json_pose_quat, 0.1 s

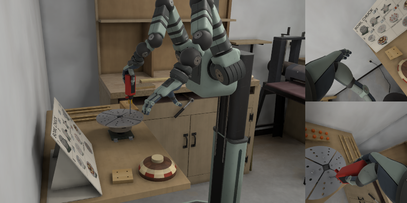R 407 -170 289, -1 0 -100, 44 -90 0, 36, tips 13 14 104, 18 63 105, 4 64 104, -10 63 102. L 416 353 318, -1 0 -100, -98 -18 0, 81, tips 13 31 88, 18 -110 90, 4 -111 90, -11 -111 88. Base. Camera 734 1201 654, -30 -90 -32, -95 31 1
{"right": {"position": [0.407, -0.170, 0.289], "rotation": [0.001, 0.974, 0.228, -0.005], "gripper": 0.036, "thumb": [0.013, 0.014, 0.104], "index": [0.018, 0.063, 0.105], "middle": [0.004, 0.064, 0.104], "ring": [-0.010, 0.063, 0.102]}, "left": {"position": [0.416, 0.353, 0.318], "rotation": [0.000, -0.768, 0.641, 0.004], "gripper": 0.081, "thumb": [0.013, 0.031, 0.088], "index": [0.018, -0.110, 0.090], "middle": [0.004, -0.111, 0.090], "ring": [-0.011, -0.111, 0.088]}, "base": [0.000, 0.000, 0.000]}

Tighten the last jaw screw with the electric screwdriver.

{"right": {"position": [0.407, -0.170, 0.287], "rotation": [0.000, 0.974, 0.228, -0.006], "gripper": 0.021, "thumb": [0.015, 0.043, 0.096], "index": [0.017, 0.047, 0.101], "middle": [0.004, 0.057, 0.102], "ring": [-0.010, 0.058, 0.101]}, "left": {"position": [0.416, 0.352, 0.318], "rotation": [0.001, -0.768, 0.641, 0.004], "index": [0.018, -0.111, 0.090], "middle": [0.004, -0.110, 0.091]}}
